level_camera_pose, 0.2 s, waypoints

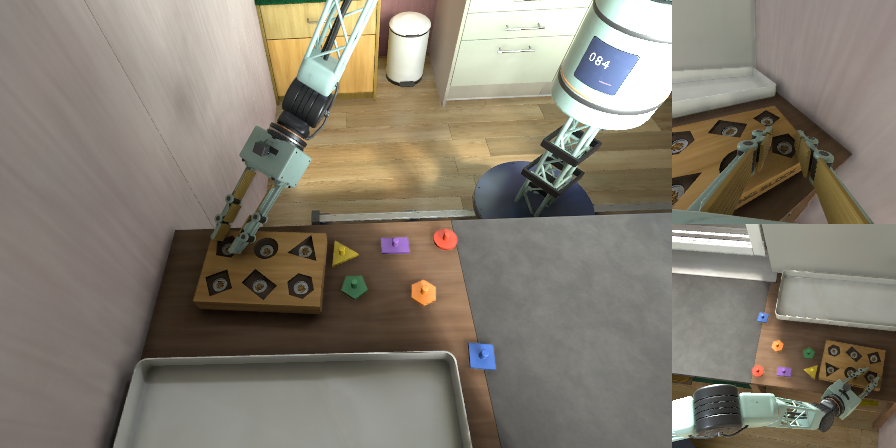R -264 700 446, -53 51 -67, -79 0 62, 44. Base. Camera 775, -4 83 56, 100 4 0
R434675361447551433421500562044 B500500500

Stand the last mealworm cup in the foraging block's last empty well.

R442673362450552431419500559044
